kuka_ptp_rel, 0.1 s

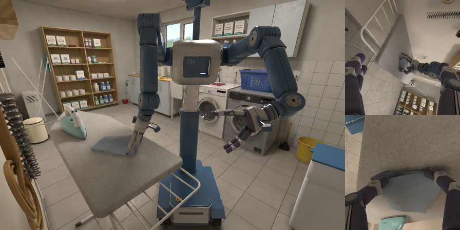R joints 118 2 97 -33 -38 38, 477 -308 913, -23 -31 -92, 96 -20 -17, 82, tips 0 -34 145, 12 46 147, -12 84 142. L joints 109 3 68 73 -71 43, 651 37 1052, 5 -91 -40, 1 -40 92, 126, tips 0 76 146, 12 -74 147, -12 -74 147. Torso joints 838. Camera 1152 -136 1296, -94 -1 -34, -1 100 0

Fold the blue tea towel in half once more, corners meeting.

R: PTP_REL {A1 -0.23, A2 0.00, A3 -0.30, A4 0.50, A5 -0.15, A6 -0.16}
R: GRIP(81.6)
